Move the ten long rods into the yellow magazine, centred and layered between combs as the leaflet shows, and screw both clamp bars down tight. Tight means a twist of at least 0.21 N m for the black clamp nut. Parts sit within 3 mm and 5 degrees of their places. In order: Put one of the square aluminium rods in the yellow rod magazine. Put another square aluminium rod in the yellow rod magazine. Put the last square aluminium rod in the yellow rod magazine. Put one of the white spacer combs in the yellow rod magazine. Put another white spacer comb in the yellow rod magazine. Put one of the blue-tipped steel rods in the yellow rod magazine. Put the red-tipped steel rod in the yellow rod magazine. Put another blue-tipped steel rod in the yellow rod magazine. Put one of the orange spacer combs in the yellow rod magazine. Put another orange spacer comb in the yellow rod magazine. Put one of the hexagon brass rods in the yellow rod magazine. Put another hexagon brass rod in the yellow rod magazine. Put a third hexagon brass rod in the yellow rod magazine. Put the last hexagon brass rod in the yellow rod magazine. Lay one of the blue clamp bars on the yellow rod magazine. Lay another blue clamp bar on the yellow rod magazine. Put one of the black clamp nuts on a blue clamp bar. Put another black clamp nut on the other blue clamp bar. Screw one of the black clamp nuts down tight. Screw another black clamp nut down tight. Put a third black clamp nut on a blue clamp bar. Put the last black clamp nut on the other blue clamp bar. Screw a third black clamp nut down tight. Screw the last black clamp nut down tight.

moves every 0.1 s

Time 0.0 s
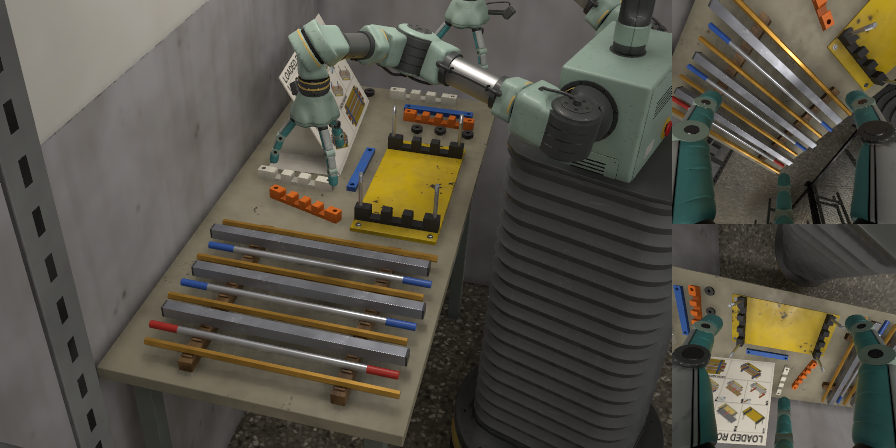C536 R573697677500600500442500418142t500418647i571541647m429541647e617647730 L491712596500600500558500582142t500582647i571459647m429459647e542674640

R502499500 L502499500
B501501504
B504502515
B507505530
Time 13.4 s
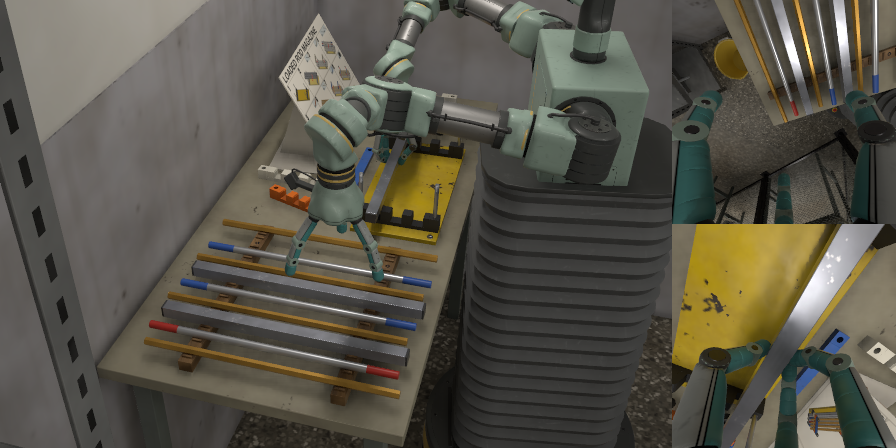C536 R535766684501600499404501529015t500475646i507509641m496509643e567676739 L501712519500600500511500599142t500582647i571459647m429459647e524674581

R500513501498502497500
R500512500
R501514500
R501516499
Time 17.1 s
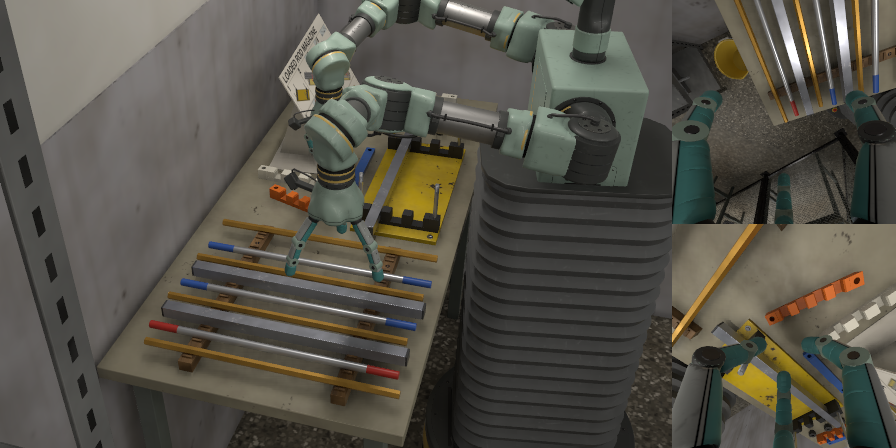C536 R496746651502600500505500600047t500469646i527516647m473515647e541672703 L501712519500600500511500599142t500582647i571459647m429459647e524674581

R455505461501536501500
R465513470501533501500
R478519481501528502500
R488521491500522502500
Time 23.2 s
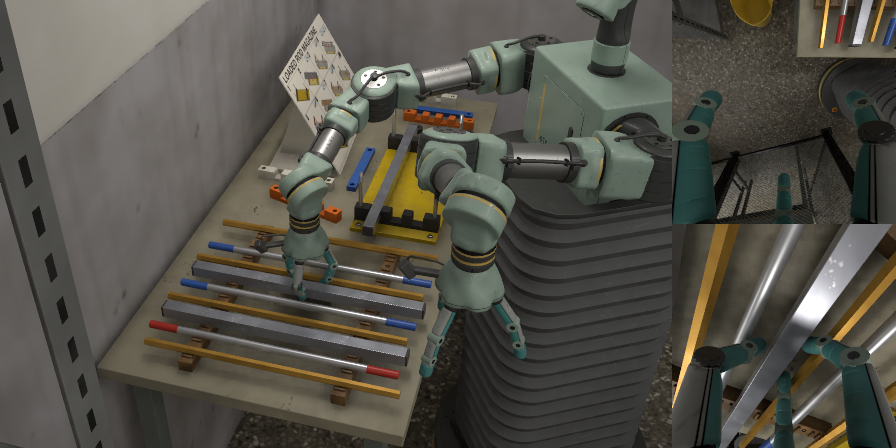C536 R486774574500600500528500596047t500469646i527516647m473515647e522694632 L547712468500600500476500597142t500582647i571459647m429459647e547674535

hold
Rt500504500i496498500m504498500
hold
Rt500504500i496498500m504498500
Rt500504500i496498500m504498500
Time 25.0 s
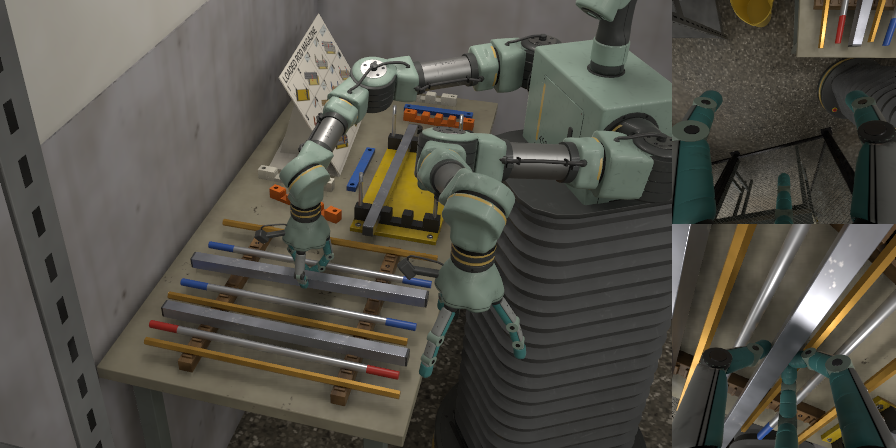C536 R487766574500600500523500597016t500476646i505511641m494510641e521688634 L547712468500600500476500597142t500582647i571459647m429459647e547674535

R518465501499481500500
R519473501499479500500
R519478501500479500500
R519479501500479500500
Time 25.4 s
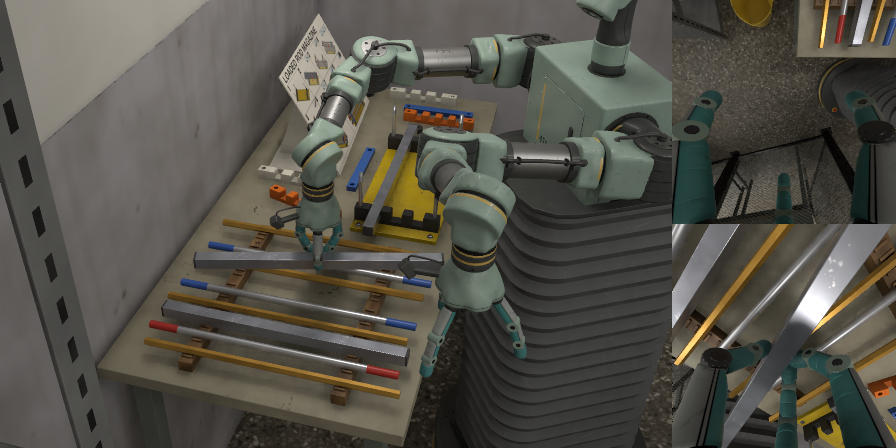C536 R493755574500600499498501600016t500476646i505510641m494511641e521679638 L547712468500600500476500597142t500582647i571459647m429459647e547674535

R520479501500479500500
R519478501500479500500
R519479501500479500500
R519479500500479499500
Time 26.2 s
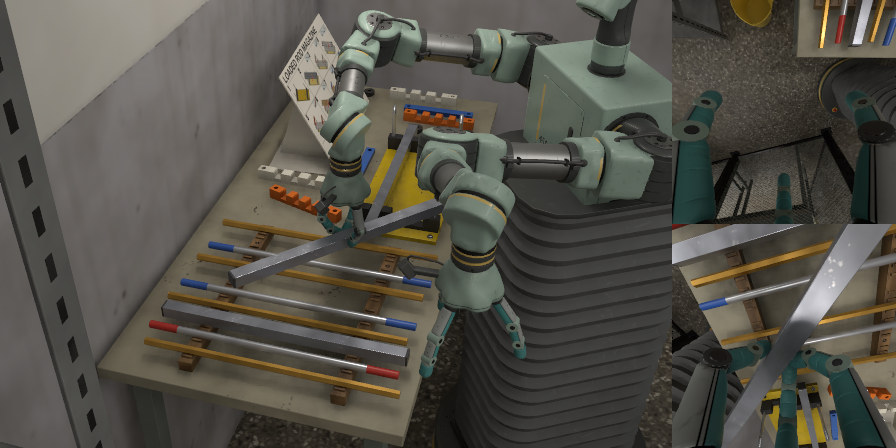C536 R506741574500600499447501585016t500476646i505510641m494511641e522667642 L547712468500600500476500597142t500582647i571459647m429459647e547674535

R518480501500480500500
R516483500500482500500
R513486500500486500500
R509490501500491499500
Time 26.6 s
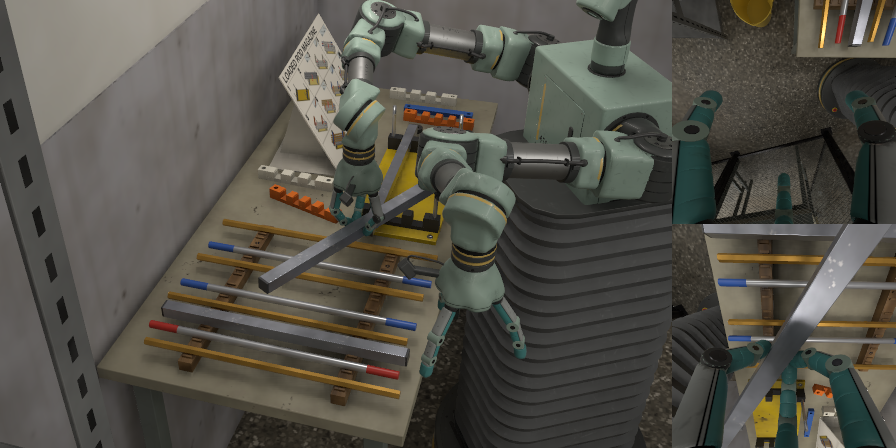C536 R512735573500600500428500570016t500476646i505510641m494511641e523662642 L547712468500600500476500597142t500582647i571459647m429459647e547674535

R506492501500495499500
R503495501500497500500
R502497501
hold
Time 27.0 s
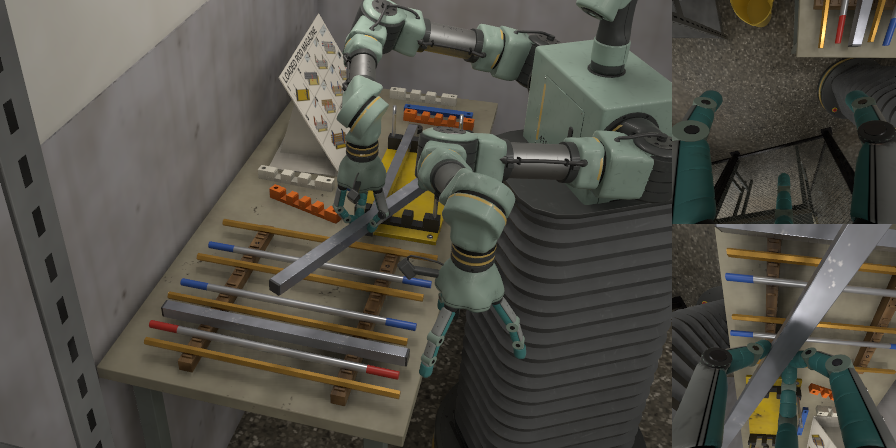C536 R513733573500600500425501566016t500476646i505510641m494511641e524661642 L547712468500600500476500597142t500582647i571459647m429459647e547674535

hold
B500499497
B500496489
B500490477
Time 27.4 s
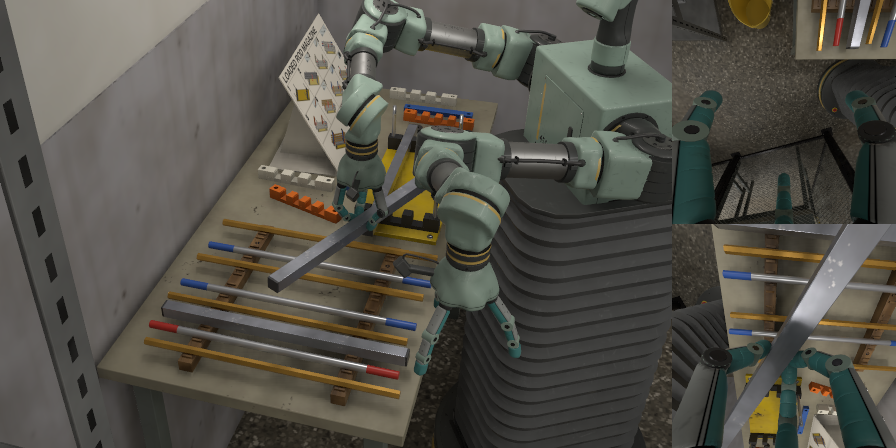C536 R513733576500600500426500567016t500476646i505510641m494511641e524661644 L545712470500600501478499598142t500582647i571459647m429459647e546674537

B500485464
B500480452
B499476442
B499473434
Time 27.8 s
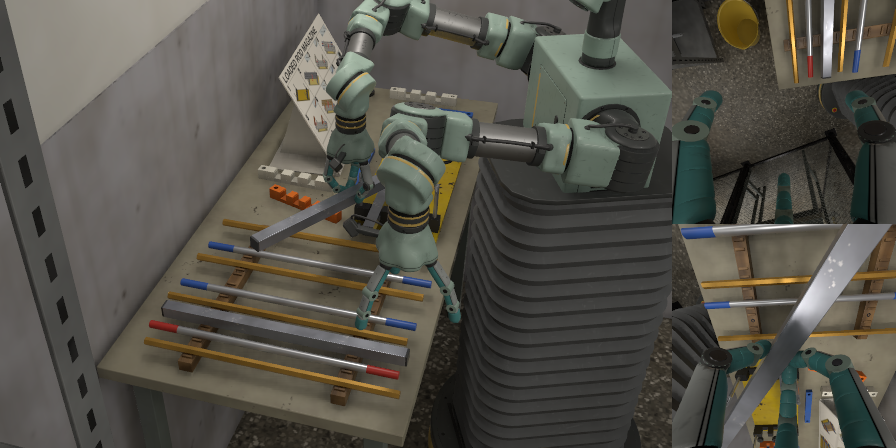C536 R508734604500600500437500578016t500476646i505510641m494511641e529661667 L524712495500600500492500600142t500582647i571459647m429459647e537674557

B498471427
B498469423
B498468421
B498468420
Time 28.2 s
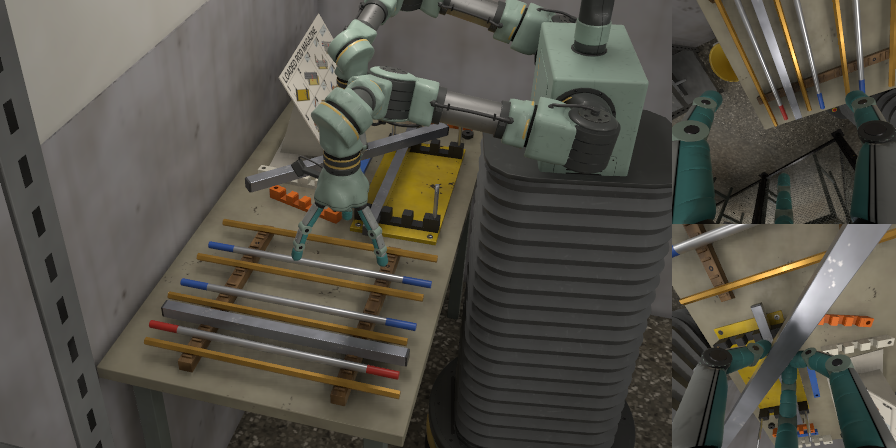C536 R510733644500600500456500590016t500476646i505510641m494511641e543661700 L501712534500600500515500599142t500582647i571459647m429459647e527674592

B498469422
B499470427
B499473434
B499476442
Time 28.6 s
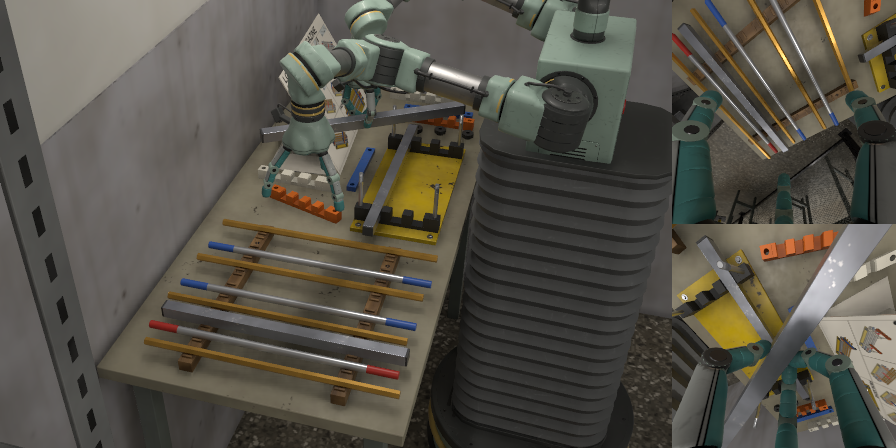C536 R519733682500600499475501597016t500476646i505510641m494511641e564661729 L488712576500600500535500594142t500582647i571459647m429459647e526674627

B499481452
B500485463
B500490476
B500495488
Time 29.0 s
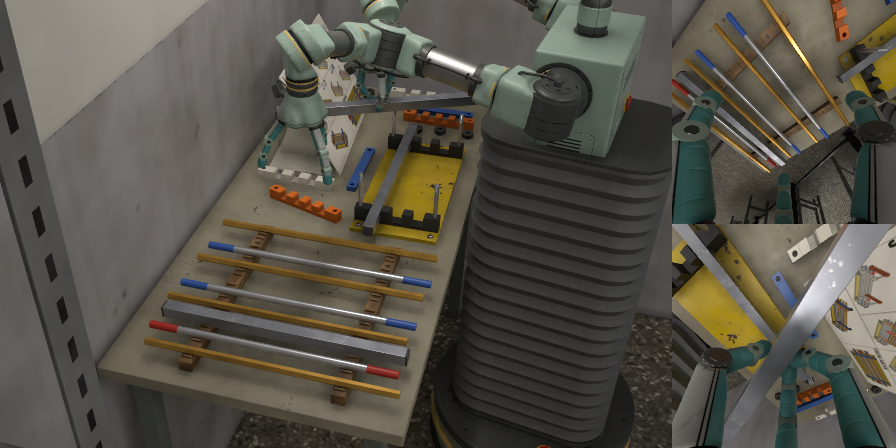C536 R527733698500600499485501599016t500476646i505510641m494511641e578661743 L485712596500600500544500590142t500582647i571459647m429459647e528674646

hold
hold
hold
hold
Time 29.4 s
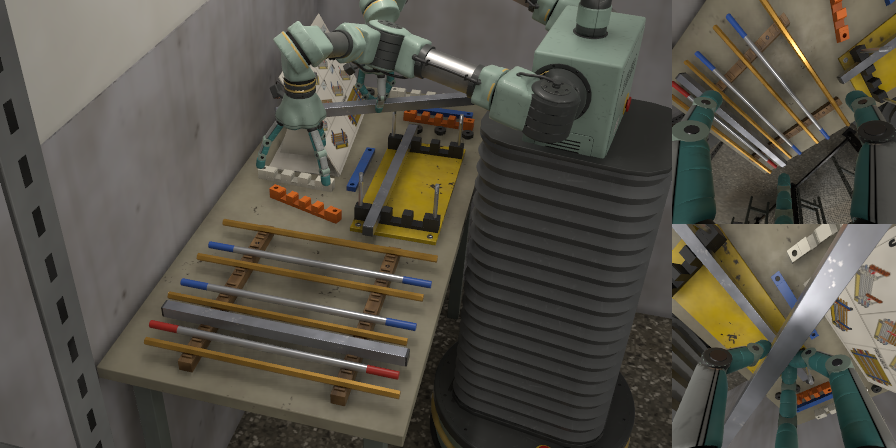C536 R526733697500600500485500599016t500476646i505510641m494511641e579661744 L485712595500600500544500590142t500582647i571459647m429459647e528674647

hold
R503490500500496500500
R505482498500491500500
R512477491500485500500
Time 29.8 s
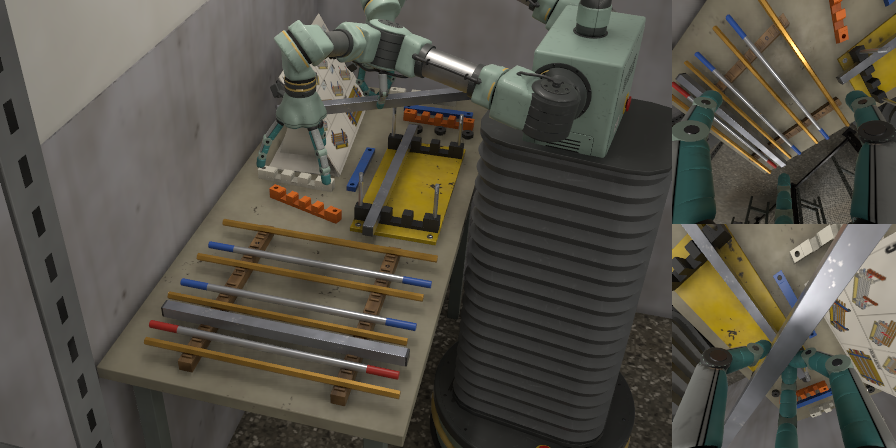C536 R527730697500600500478500598016t500476646i505510641m494511641e579659743 L485712596500600500544500590142t500582647i571459647m429459647e528674647

R520479485500481500500
R528487478500479500500
R533495475500479500500
R534504475500478500500
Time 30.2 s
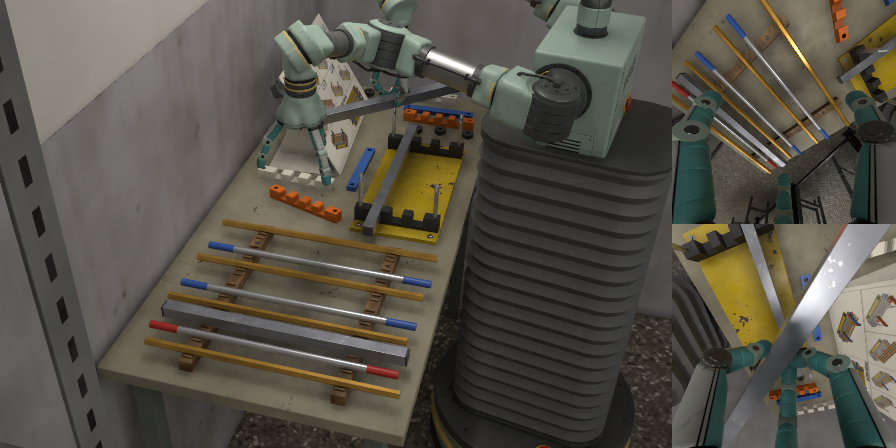C536 R537726689500600500453500588016t500476646i505510641m494511641e581655743 L485712595500600500544500590142t500582647i571459647m429459647e528674647

R531510477499478500500
R525517481499478500500
R521523485500478500500
R515530489500478500500
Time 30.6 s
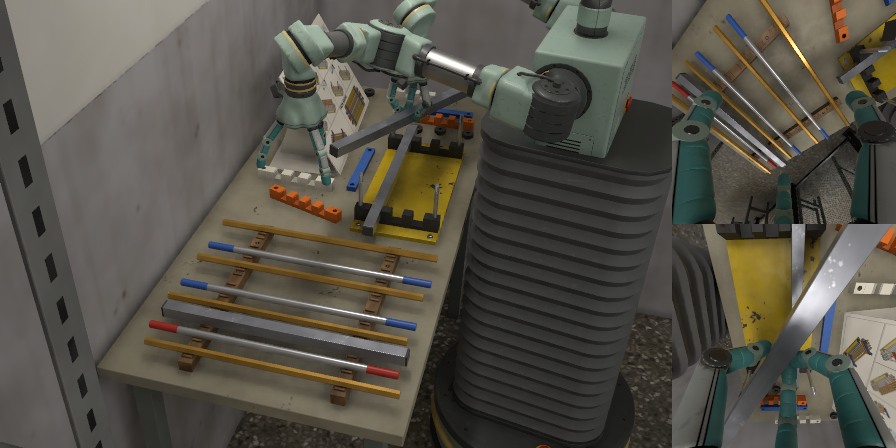C536 R545734682500600500430500572016t500476646i505510641m495511641e579657742 L485712595500600500544500590142t500582647i571459647m429459647e528674647

R511536492500478500500
R507541496499478500500
R504545499500478500500
R502545500500479500500
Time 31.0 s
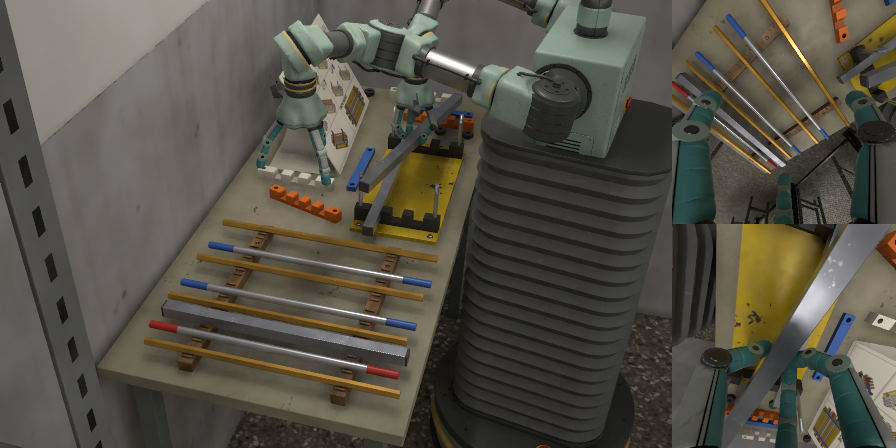C536 R547750680500600500413500549016t500476646i505510641m494511641e576666741 L485712595500600500544500590142t500582647i571459647m429459647e528674647

R501543500500480500500
R501535500500484500500
R502526501500488500500
R502516500500492500500
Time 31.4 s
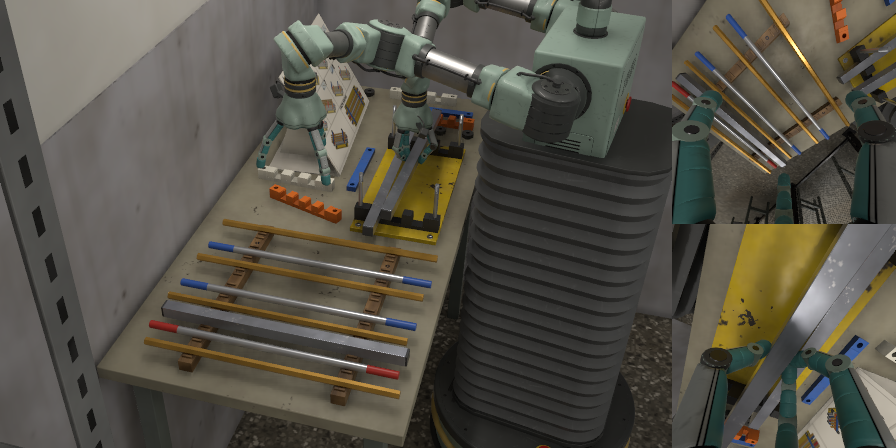C536 R547763681501600500405501531016t500476646i505510641m495511641e573674739 L485712595500600500544500590142t500582647i571459647m429459647e528674647

R502508500500495500500
hold
hold
hold
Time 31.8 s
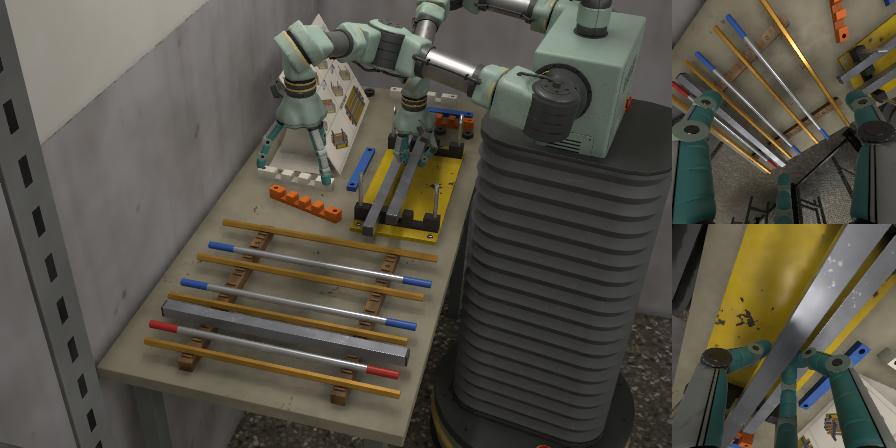C536 R547765680501600500404501528016t500476646i505510641m495511641e572676739 L485712595500600500544500590142t500582647i571459647m429459647e528674647

R500504500499500499500
R499510500498500497500
R499514500
R500513500499501498500
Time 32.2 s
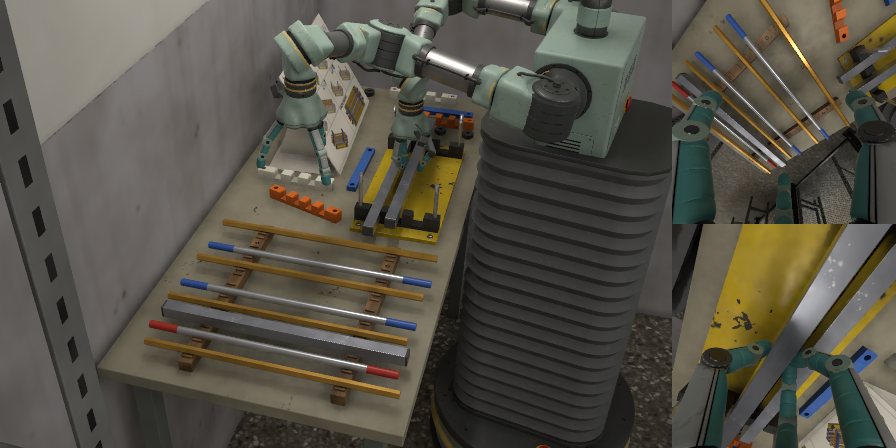C536 R547769680503600498404504528016t500476646i505511641m495511641e572679739 L485712595500600500544500590142t500582647i571459647m429459647e528674647

R501514499
R502516500
R501514500
R501510501
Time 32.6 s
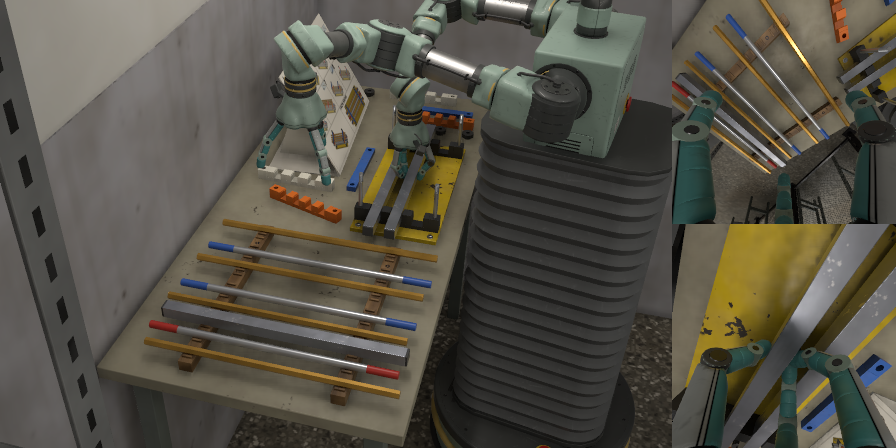C536 R547775680504600498404505529016t500476646i505510641m495510641e571684738 L485712595500600500544500590142t500582647i571459647m429459647e528674647

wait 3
R501500500t500516493i489490492m511490492
Rt500499500i499500500m501500500
Rt500499500i501501500m499501500
Rt500498500i502501500m498501500
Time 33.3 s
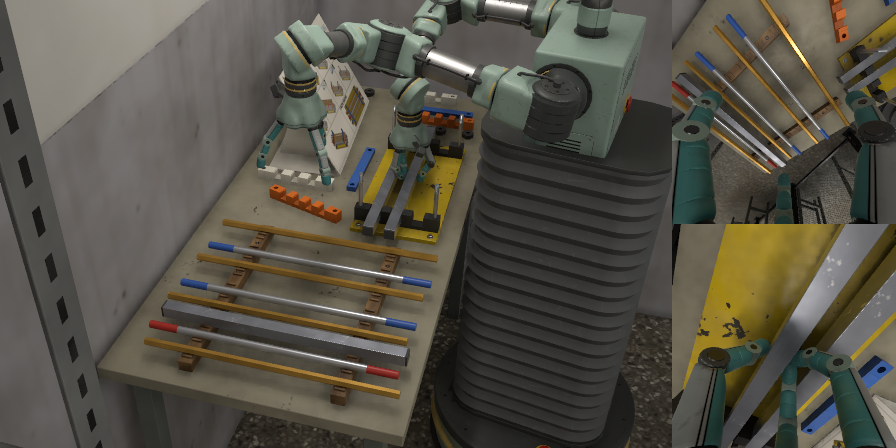C536 R547775680504600498404504529020t500473647i507511642m493512642e571685738 L485712595500600500544500590142t500582647i571459647m429459647e528674647

R502500500t500497500i503502500m497501500
Rt500494500i511504502m490504502
Ri517506504m484505504
Rt500499500i520506504m481506504
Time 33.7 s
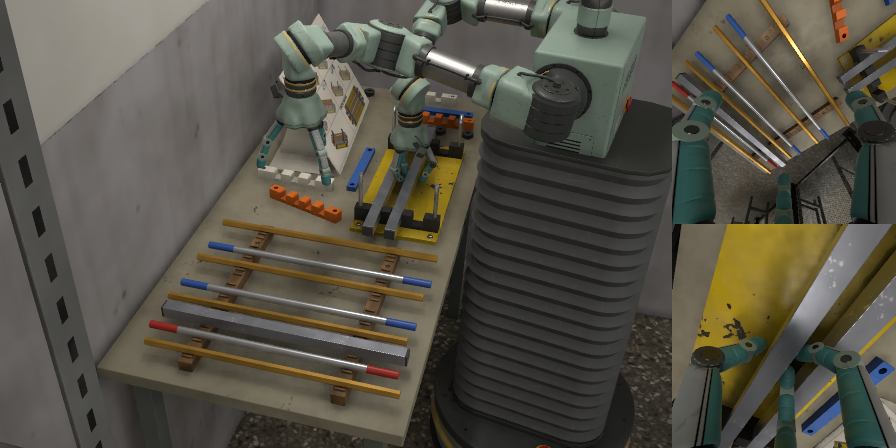C536 R547776680504600498404504529036t500467647i518514644m482514644e571685738 L485712595500600500544500590142t500582647i571459647m429459647e528674647

Rt500502500i519505504m482504504
Ri515504503m486503503
R500492501m490503502
R500481501
